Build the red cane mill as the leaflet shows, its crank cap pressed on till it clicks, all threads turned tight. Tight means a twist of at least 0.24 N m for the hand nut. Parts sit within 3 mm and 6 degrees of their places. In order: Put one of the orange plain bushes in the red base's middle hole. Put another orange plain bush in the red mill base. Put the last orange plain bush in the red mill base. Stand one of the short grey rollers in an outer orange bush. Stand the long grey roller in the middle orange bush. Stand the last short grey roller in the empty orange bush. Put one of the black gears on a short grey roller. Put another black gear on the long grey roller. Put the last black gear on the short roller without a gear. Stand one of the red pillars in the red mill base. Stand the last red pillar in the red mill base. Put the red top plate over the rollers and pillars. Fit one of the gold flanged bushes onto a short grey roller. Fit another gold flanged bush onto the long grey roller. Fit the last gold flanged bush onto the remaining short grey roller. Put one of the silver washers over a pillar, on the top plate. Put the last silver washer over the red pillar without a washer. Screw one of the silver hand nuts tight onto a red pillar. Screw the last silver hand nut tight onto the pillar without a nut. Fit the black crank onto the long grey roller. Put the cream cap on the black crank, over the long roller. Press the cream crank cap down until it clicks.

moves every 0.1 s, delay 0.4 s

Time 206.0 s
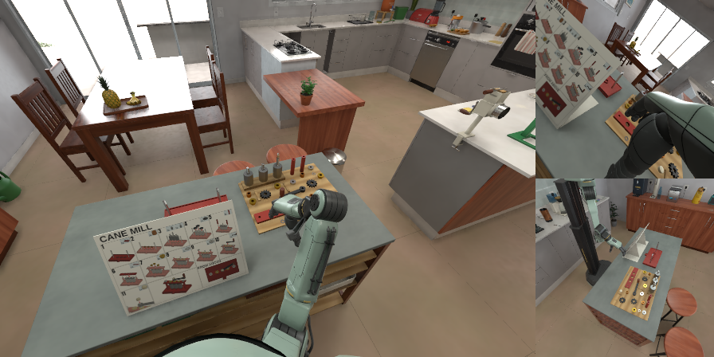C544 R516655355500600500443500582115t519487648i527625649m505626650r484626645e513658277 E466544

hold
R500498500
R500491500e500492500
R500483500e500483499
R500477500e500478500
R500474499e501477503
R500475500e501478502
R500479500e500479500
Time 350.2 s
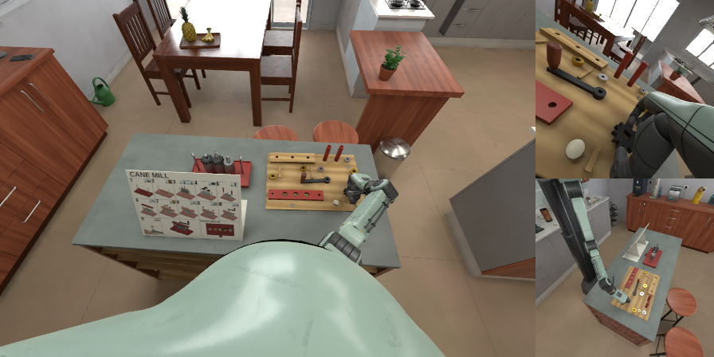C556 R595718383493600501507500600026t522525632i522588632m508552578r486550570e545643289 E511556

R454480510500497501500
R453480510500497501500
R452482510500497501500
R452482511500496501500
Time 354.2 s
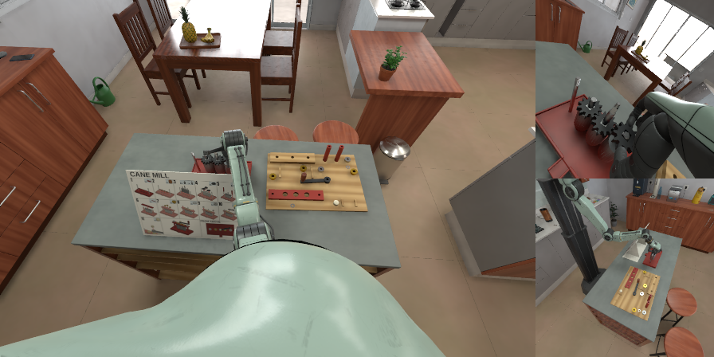C556 R456692408492600497477501597027t522525632i522588632m508553576r486551568e493646298 E511556

R500499499500498500500
R501499499500500500500
R501500499500502500500
R500500500500502500500
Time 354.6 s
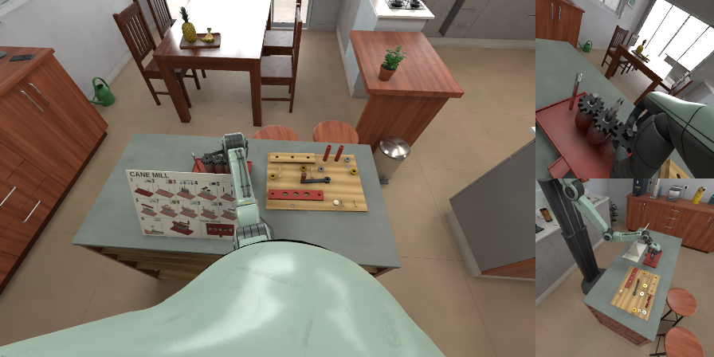C556 R456694408492600498477500597027t522525632i522588632m508553576r486551568e493646299 E511556

R500500500500502500500
R500499500500500500500
R500500500
R500502500500499500500t502523491i504478491m500501499r500501500
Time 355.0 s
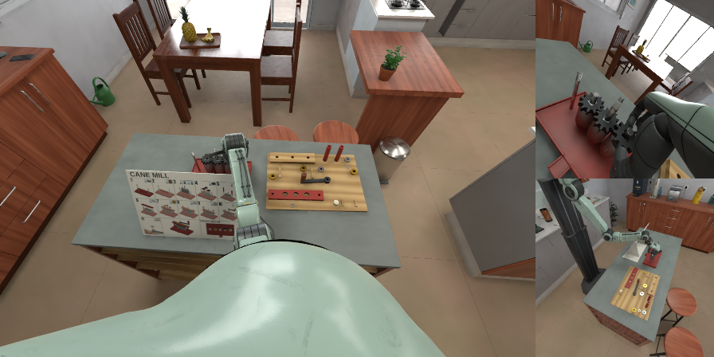C556 R456694408492600498477500597027t522525632i522588632m508553576r486551568e493646298 E511556

R500505500
R500505500
R500504500
R500502500
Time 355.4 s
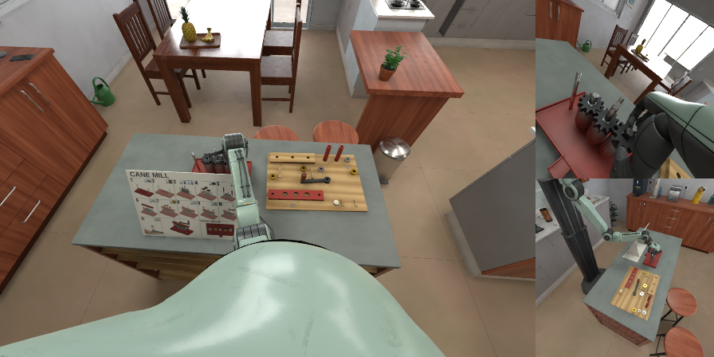C556 R456694408492600498478500597027t522525632i522588632m508553576r486551568e493646298 E511556

hold
hold
R500500499t501512496i502488496
Rt500499500i500499500
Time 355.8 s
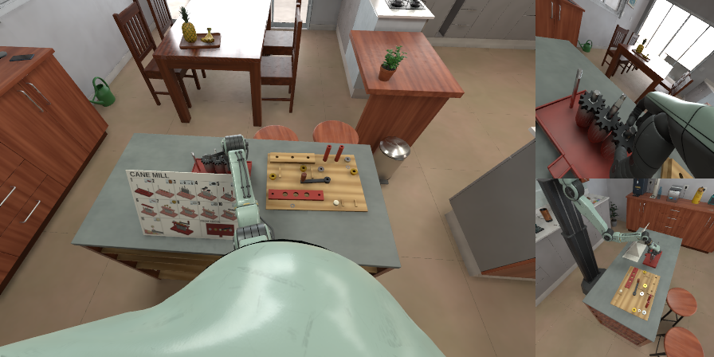C556 R456696408492600498477501597027t522525632i522588632m508554575r486552568e493646298 E511556

Rt500499501i500500501
Rt499499502i500501502
Rt498500503i499501503
Rt498500503i499501504
hold
Rt498499502i500500502
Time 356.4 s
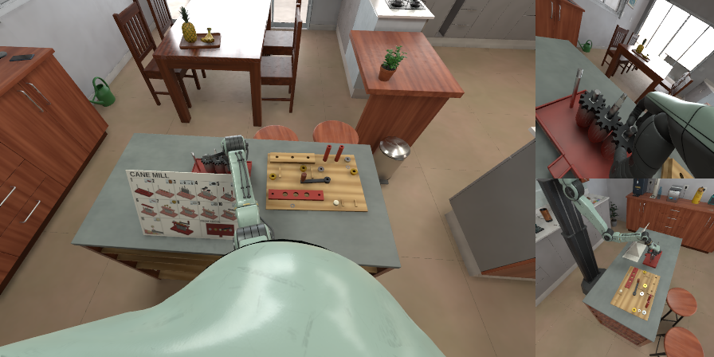C556 R456696408492600498477500597030t521523633i522590633m508554575r486552568e493646298 E511556

R501497500
R501491500t498499502
R500489501t502500500
hold
Rt502500499m500499502r500499502
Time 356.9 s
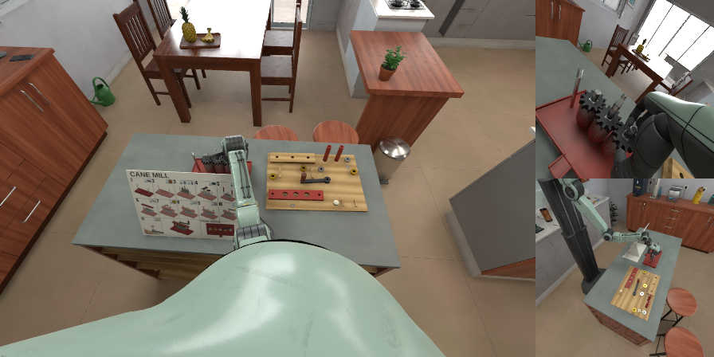C556 R456696408492600498477501597031t519522636i521591637m508554575r486552568e493647298 E511556

Rt501498499i500501499m500499507r500498506
Ri500502499r500497508
R500498499t500498499m500500507r500498508
R500493499i500502500m500500507
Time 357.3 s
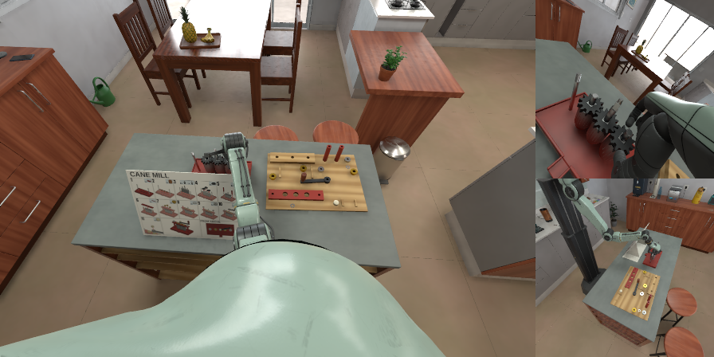C556 R456693408492600498477500597031t520522637i521591638m508554575r486552568e493646299 E511556

R504488501t500499500m500500506r500500503
R512484503500501500500m500500504
R522482504t500499500r500500501
R532481506500502500500
